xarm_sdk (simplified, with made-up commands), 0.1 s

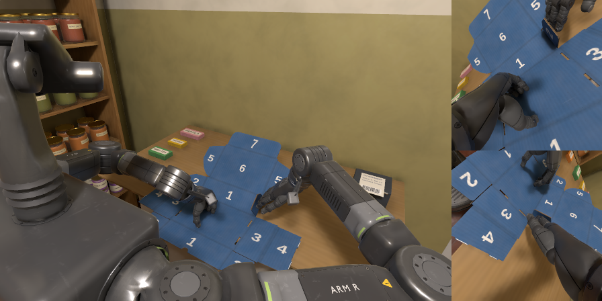R 489 -241 940, 23 -33 -92, 11 94 -31, 29, tips 55 104 74, 27 144 96, 4 152 104, -17 144 98, -39 121 88. L 403 7 881, 0 -1 -100, -100 1 0, 59, tips 15 -12 124, 21 -86 125, 4 -86 125, -12 -86 122, -27 -88 109. Base. Camera -98 -350 1469, 76 43 -49, 49 -87 1
right.set_servo_cartesian([489.2, -240.7, 940.1, -161.1, 14.4, 178.3])
right.set_gripper_position(259)
right.move_thumb(55.3, 103.8, 74.1)
right.move_index(26.7, 144.0, 96.1)
right.move_middle(3.7, 152.1, 103.6)
right.move_ring(-17.2, 144.4, 98.0)
right.move_little(-39.3, 121.2, 87.6)
left.set_servo_cartesian([403.3, 6.5, 881.0, -179.9, -0.6, -90.5])
left.set_gripper_position(523)
left.move_thumb(15.2, -12.0, 124.1)
left.move_index(21.4, -85.7, 125.4)
left.move_middle(4.2, -86.4, 124.7)
left.move_ring(-12.4, -86.5, 121.6)
left.move_little(-27.5, -88.4, 109.1)
base.move(0.0, 0.0, 0.0)

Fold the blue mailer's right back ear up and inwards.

right.set_servo_cartesian([482.1, -214.2, 948.5, -153.8, 20.9, 178.0])
right.set_gripper_position(267)
right.move_thumb(56.2, 104.2, 74.2)
right.move_index(26.5, 143.7, 97.0)
right.move_middle(4.7, 154.1, 100.6)
right.move_ring(-17.2, 144.5, 97.9)
right.move_little(-39.3, 120.2, 87.6)
left.set_servo_cartesian([399.9, 7.7, 870.5, -181.4, -0.1, -90.6])
left.set_gripper_position(536)
left.move_thumb(15.1, -9.3, 124.3)
left.move_index(21.4, -85.0, 125.7)
left.move_middle(4.2, -85.6, 125.3)
left.move_ring(-12.5, -86.3, 121.6)
left.move_little(-28.0, -88.1, 109.4)
